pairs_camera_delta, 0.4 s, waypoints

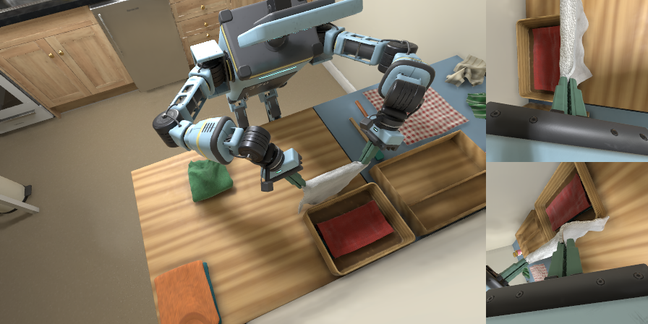R 172 64 688, 69 53 50, -72 41 56, 2. L 382 -8 717, -15 78 61, -15 -63 76, 2. Base. Camera 1704, -5 -47 -88

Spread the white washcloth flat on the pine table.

R: position x=-1 y=+1 z=+1 rotation rx=+0.0 ry=-0.1 rz=+0.2 grip=-2 | L: position x=+1 y=+0 z=+2 rotation rx=+0.1 ry=+0.1 rz=-0.2 grip=-2 | base forward=+0 left=+0 turn_left=+0.0
